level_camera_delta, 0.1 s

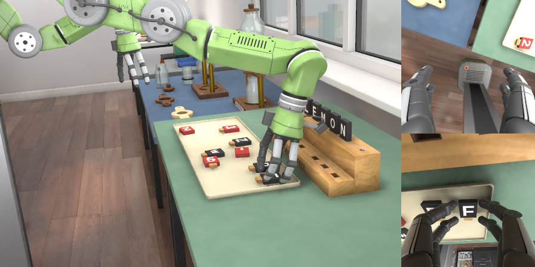R 127 435 1038, -30 95 -3, 11 0 -99, 39, tips 18 -28 146, 18 27 146, -18 28 146, -18 -28 146. L -241 313 1597, 7 100 -2, 45 -5 -89, 126, tips 18 74 147, 18 -74 147, -18 -74 147, -18 74 147. Base. Camera 460, -2 31 95, 100 8 0

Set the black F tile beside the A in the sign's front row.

R500501500500500500478t500507500i500493500m500493500r500507500 L500500500 B500500500
